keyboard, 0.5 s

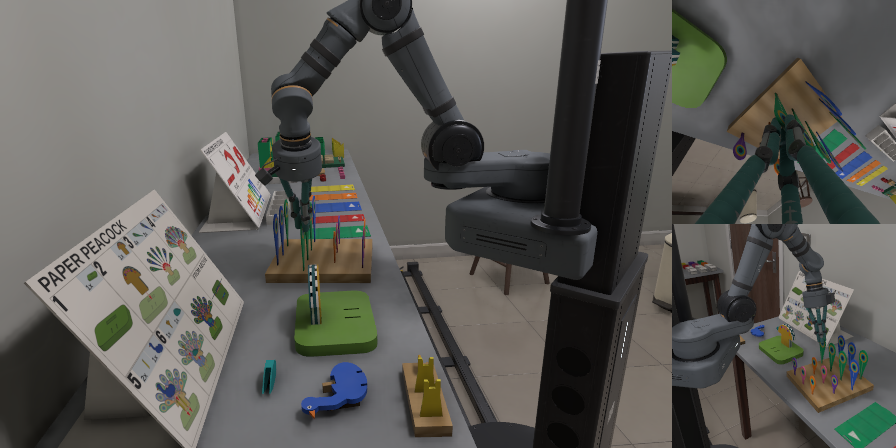R -89 333 999, -1 96 28, -100 -3 9, 8. Base. Camera 476, -1 32 95, 100 4 0

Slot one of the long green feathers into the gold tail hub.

> d2 r35 k6 l1 x3
